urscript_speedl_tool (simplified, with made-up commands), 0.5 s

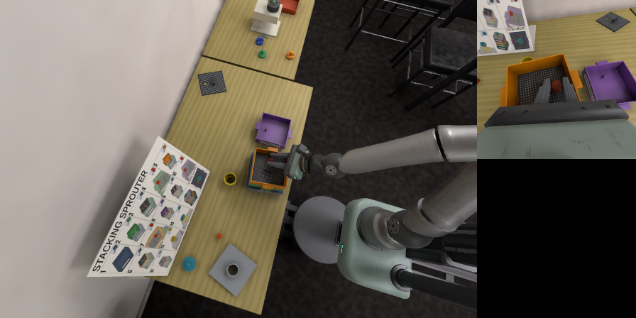R 157 772 232, -72 64 27, 34 -1 94, 25. Base. Camera 906, 4 96 29, 100 -4 0

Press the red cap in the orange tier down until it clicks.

speedl(in_tool([0.014, 0.001, -0.009, 0.00, 0.00, 0.00]), a=5)
rq_move(197)
set_base([0.000, 0.000, 0.000])
